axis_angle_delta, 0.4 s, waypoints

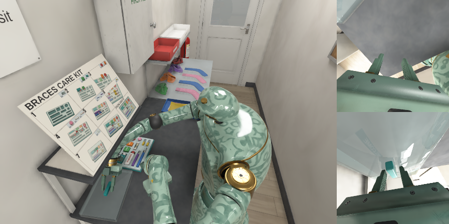R 663 79 46, 14 63 -76, -98 22 0, 36. L 409 170 124, -2 -2 -100, -88 -47 2, 50. Base. Camera 400 583 887, -6 -80 -60, -100 7 0

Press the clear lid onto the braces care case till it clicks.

right position: 0.0 0.0 -0.1; gripper: 2.8
left position: 0.0 0.0 0.0
base: 0.0 0.0 0.0
